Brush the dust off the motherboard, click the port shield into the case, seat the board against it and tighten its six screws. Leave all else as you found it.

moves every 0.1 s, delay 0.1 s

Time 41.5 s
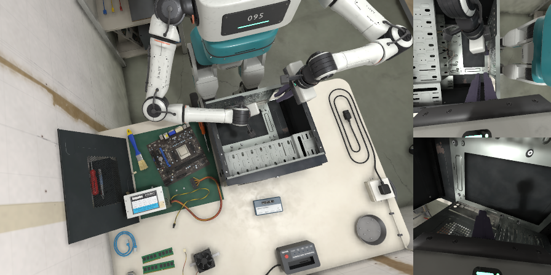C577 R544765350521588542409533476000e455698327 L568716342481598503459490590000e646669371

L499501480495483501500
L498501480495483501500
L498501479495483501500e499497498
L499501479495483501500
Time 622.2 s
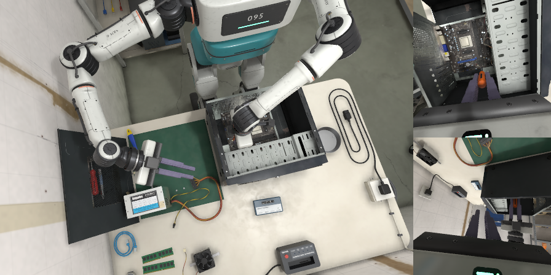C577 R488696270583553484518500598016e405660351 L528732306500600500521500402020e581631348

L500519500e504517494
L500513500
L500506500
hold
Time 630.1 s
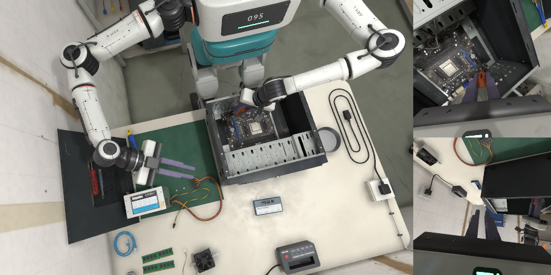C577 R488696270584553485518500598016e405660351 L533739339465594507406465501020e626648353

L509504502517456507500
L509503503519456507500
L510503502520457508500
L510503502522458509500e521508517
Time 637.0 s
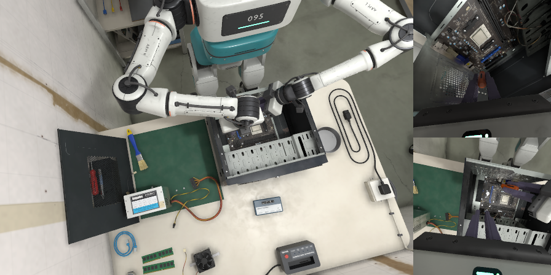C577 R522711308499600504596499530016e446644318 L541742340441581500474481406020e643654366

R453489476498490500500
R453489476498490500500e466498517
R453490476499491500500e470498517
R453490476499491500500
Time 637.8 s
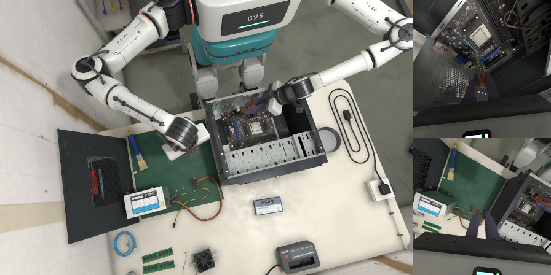C577 R482702287501600500584499555016e422645332 L541742340441581500474481406020e643654366

R496499497
hold
hold
hold
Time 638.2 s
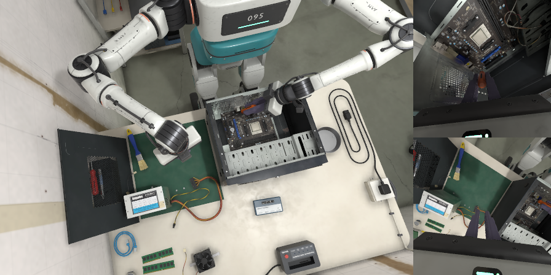C577 R480701286500600500583500556016e422645332 L541742340441581500474481406020e643654366

L491497500492518493500
L481494499484535486500
L477492498482542484500
L478492498485544486500
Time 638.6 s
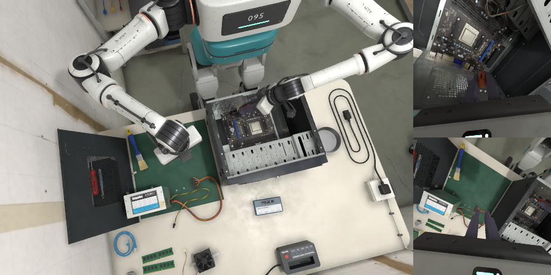C577 R480701286500600500583500556016e422645332 L534740340457590506434473430020e629648356

L480491499488545487500
L480491499490545488500
L481495499492545492500
L483498501494545497500
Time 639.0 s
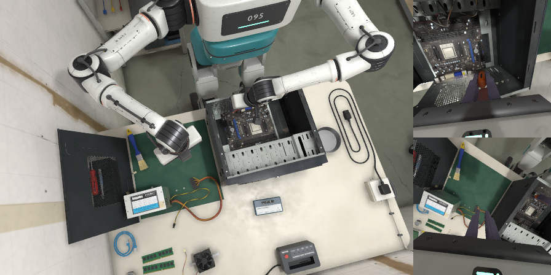C577 R480701286500600500583500556016e422645332 L526736340481597513402481493020e608646346

L484500502495546499500
L485500502495546500500
L489502502496544503500
L494504501497540504500
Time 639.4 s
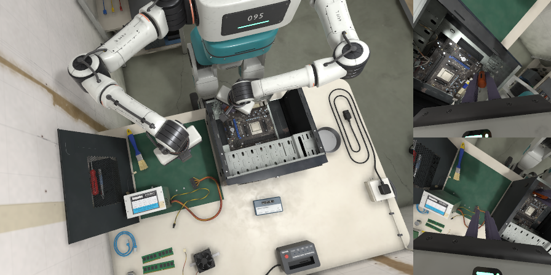C577 R480701286500600500583500556016e422645332 L519737340491598516421483558020e596650344

L498504501498525503500
L499502502
L500501502
L500501502500500500500
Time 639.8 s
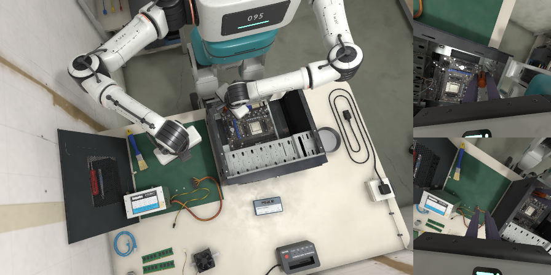C577 R480701286500600500583500556016e422645332 L519738340492598517436482575020e595652344

hold
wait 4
L500501501501500501500
L501501500502500501500
L501501500
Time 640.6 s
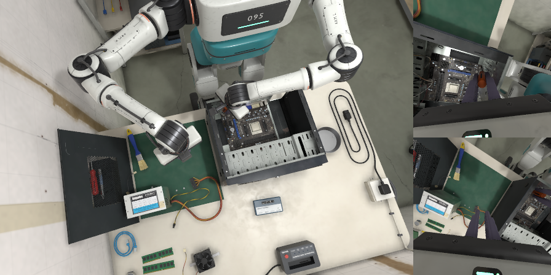C577 R480701286500600500583500556016e422645332 L519738340492598519437480575020e595652344

hold
hold
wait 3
L500500499501500500500
hold
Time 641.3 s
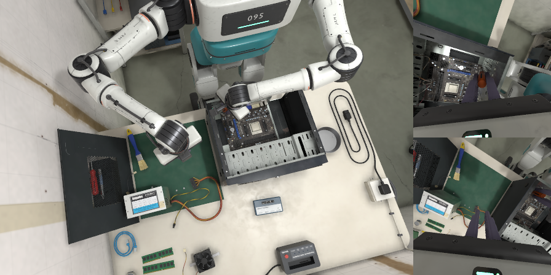C577 R480701286500600500583500556016e422645332 L519738340491598519437480575020e595653344

hold
hold
hold
L500501500
L500502500
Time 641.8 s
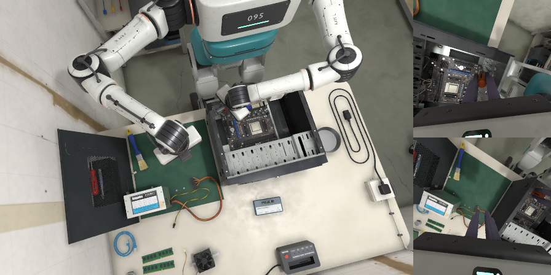C577 R480701286500600500583500556016e422645332 L519738340491598520437480575020e595653344

hold
hold
L501501500
hold
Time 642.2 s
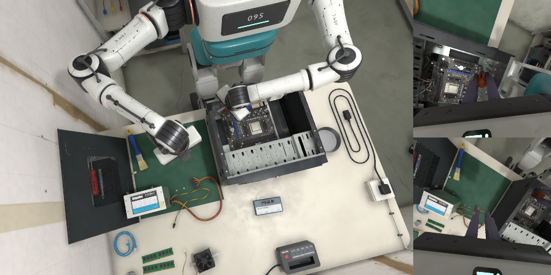C577 R480701286500600500583500556016e422645332 L519739340491598520437479574020e595653344

hold
hold
hold
hold
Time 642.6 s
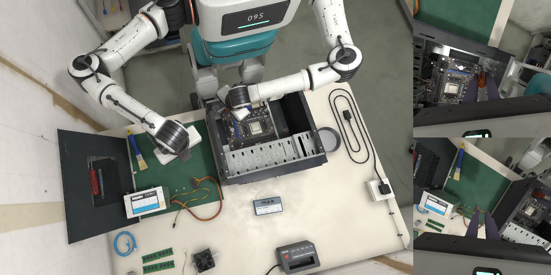C577 R480701286500600500583500556016e422645332 L519739340491598520437479574020e596653344

hold
L500501499
hold
L501501499
hold
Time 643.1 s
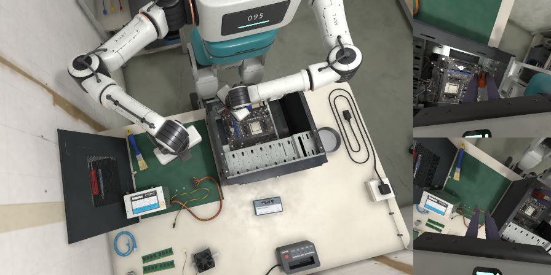C577 R480701286500600500583500556016e422645332 L519739340491598520437479574020e596653344

hold
hold
hold
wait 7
L501500499
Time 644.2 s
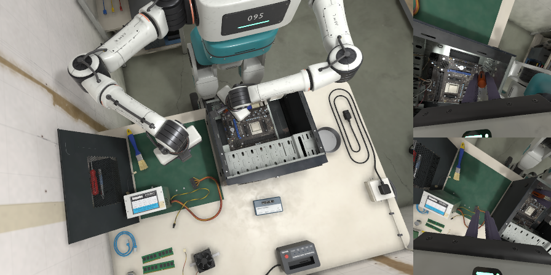C577 R480701286500600500583500556016e422645332 L519739340491598520437479574020e596653344

hold
hold
hold
hold
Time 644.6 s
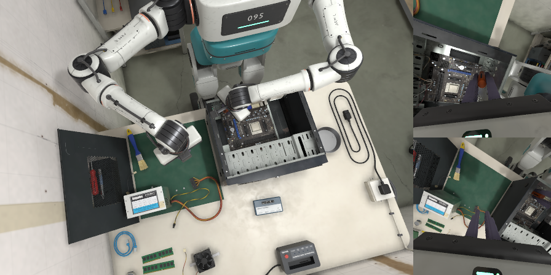C577 R480701286500600500583500556016e422645332 L519739339491598520437479574020e596653344

hold
hold
hold
hold
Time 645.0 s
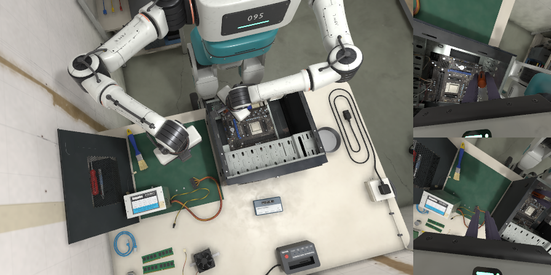C577 R480701286500600500583500556016e422645332 L519739339491598520437479574020e596653344

hold
hold
L501501500
hold
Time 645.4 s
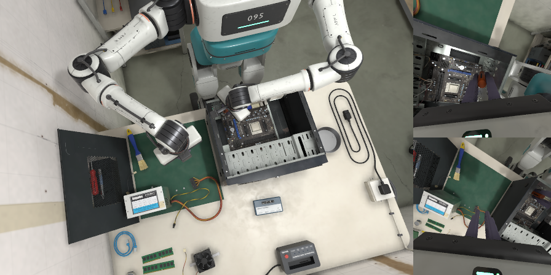C577 R480701286500600500583500556016e422645332 L519739339491598520437479574020e596653344

hold
L501500500
hold
L501501500
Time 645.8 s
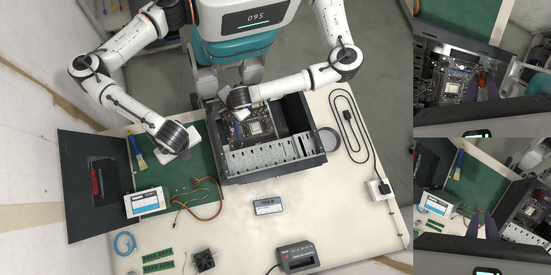C577 R480701286500600500583500556016e422645332 L520739339491598520437479574020e596653344

L501501499
hold
L502500499499500499500
hold
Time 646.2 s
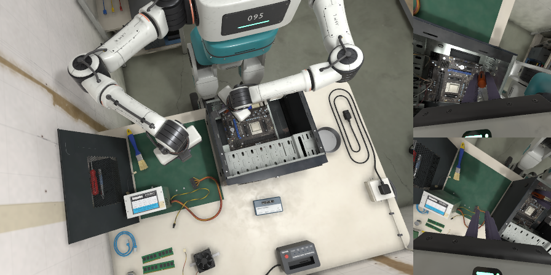C577 R480701286500600500583500556016e422645332 L520739339491598520436479574020e596653344

L501501500
L501501500
hold
L501501499
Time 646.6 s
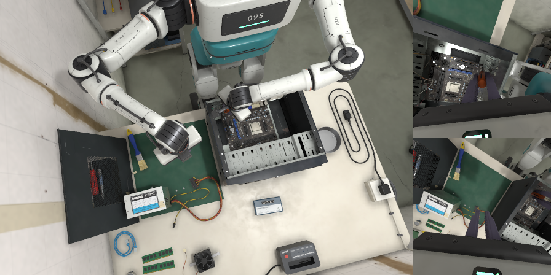C577 R480701286500600500583500556016e422645332 L520738339491598519437480575020e597653344

hold
L502501499
hold
hold
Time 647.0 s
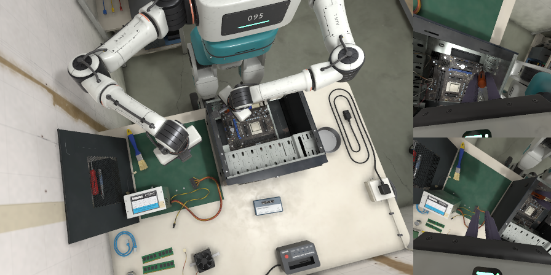C577 R480701286500600500583500556016e422645332 L521739339491598520437480575020e597653344

L501500499
L502499499498500500500
L503497499
L503496499
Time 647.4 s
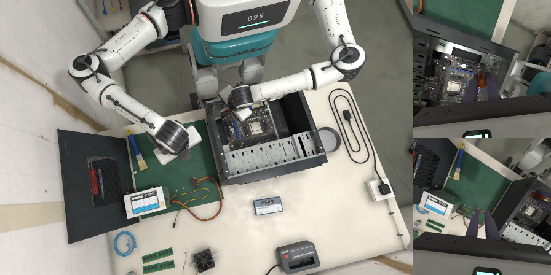C577 R480701286500600500583500556016e422645332 L522738339492598518436481575020e598652344

L502497500500500500500
hold
hold
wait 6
L501499500498518503500
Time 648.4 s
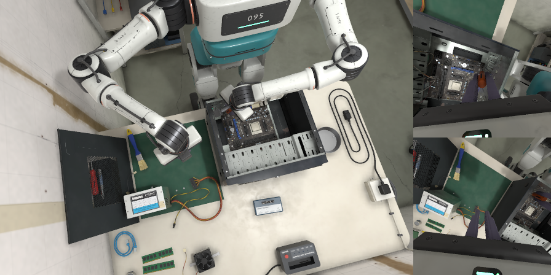C577 R480701286500600500583500556016e422645332 L523737339492598518436481575020e599652344

L502499500496537506500e501501500
L501500500496543507500
L501500500496543507500
L501500500496543507500
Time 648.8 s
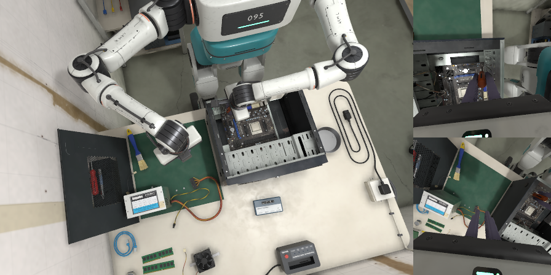C577 R480701286500600500583500556016e422645332 L523737339492598517484482597020e599653344

L501499500496540507500
L501500500497525504500
L500500500499509501500
L500500500
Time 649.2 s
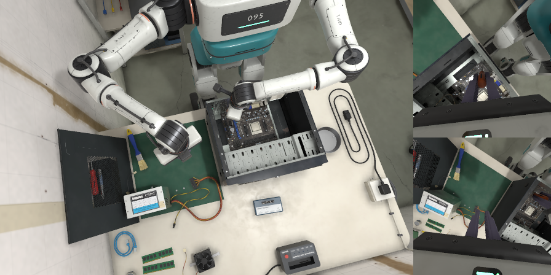C577 R480701286500600500583500556016e422645332 L523737339492599515531488594020e600655344

hold
hold
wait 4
L503500499502482500500
L507500497505464499500
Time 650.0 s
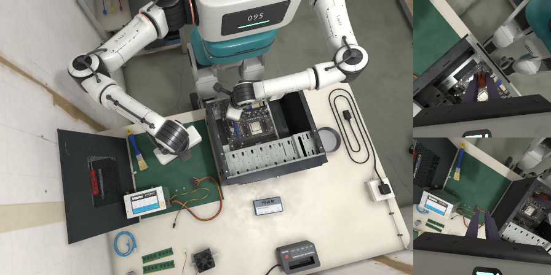C577 R480701286500600500583500556016e422645332 L523737339492599515528488595020e602655344

L512501498505458502500
L515502501504458505500
L516502503505459507500e543500514
R503500502 L516502503507459507500e540501516
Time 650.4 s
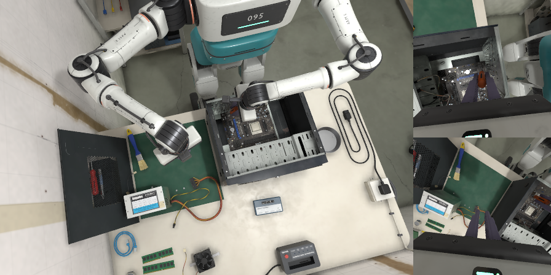C577 R480701286500600500583500556016e422645332 L530738339476596512460478589020e617655349

R519504511501504500500 L516502502509459507500e541505519
R537508520501508500500 L517503503511460508500e540507521
R545509525501509501500e521495485 L517502503513460509500
R545509526502509501500e524494484 L517502502515461510500
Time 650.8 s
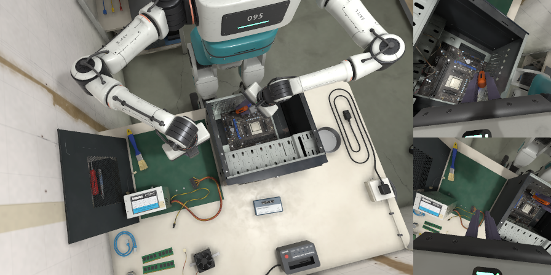C577 R493704294499600501588500548016e428644328 L537739340458590507421460546020e634657358

R544509525502509500500e526497484 L516502502517462510500
R544510525502509500500e529498484 L515502502517466510500
R545509525501509500500e531497485 L511501502510479507500
R544509525501509500500 L506500501503493503500
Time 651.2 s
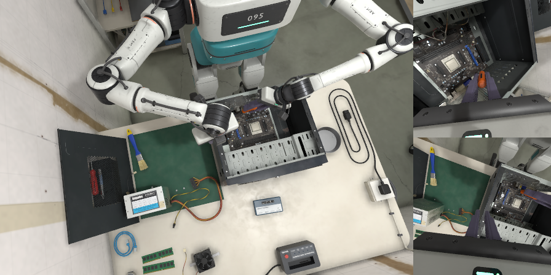C577 R510708303499600503593500537016e441643321 L543740340444583502417444497020e647662370

R540514524501508500500
R533520521501507500500
R523530517500505499500
R513539513499503499500
